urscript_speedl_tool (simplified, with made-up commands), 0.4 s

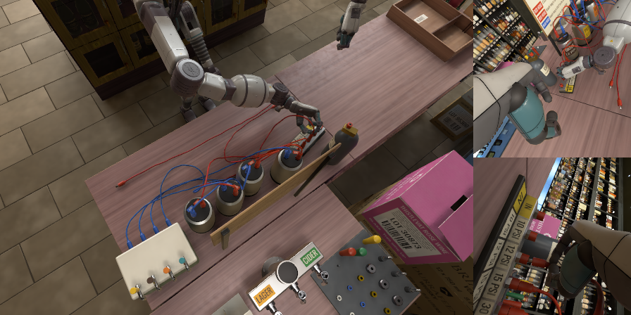R 405 1068 602, 23 16 -96, 97 -12 21, 0, tips 24 47 134, 28 66 137, 9 56 78. L 495 861 944, 0 100 0, 11 0 99, 11, tips 24 -36 133, 26 -80 135, 9 -55 93. Base. Camera 1184, 4 91 40, 100 -4 0

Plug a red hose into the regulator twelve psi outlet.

right: speedl(in_tool([0.008, -0.002, 0.001, 0.00, 0.00, 0.00]), a=5)
right: rq_move(254)
right: set_thumb([0.005, 0.019, -0.011])
right: set_index([0.005, -0.018, -0.014])
right: set_middle([0.000, 0.000, 0.000])
left: speedl(in_tool([0.000, 0.000, 0.000, 0.00, 0.00, 0.00]), a=5)
left: rq_move(232)
left: set_thumb([0.000, 0.000, 0.000])
left: set_index([0.000, 0.000, 0.000])
left: set_middle([0.000, 0.000, 0.000])
set_base([0.000, 0.000, 0.000])
